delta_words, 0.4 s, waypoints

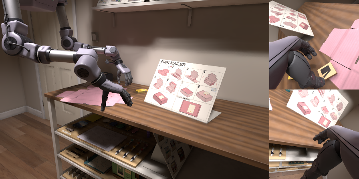R -82 306 759, 9 99 4, 89 -10 45, 96, tips 15 -12 123, 26 105 124, 5 106 125, -16 106 122, -40 102 103. L -77 334 1262, 0 100 0, -75 0 66, 62, tips 15 -8 124, 24 -85 125, 5 -85 125, -14 -86 122, -35 -82 111. Base. Camera 1217, 1 29 96, 100 -2 0

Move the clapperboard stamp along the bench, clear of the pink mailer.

R right 0t500500500i500500500m500500500r500500500l500500500 L left 3 down 59 near 2 cw 1 open 1t500500500i500500500m500500500r500500500l500496499 B500500500
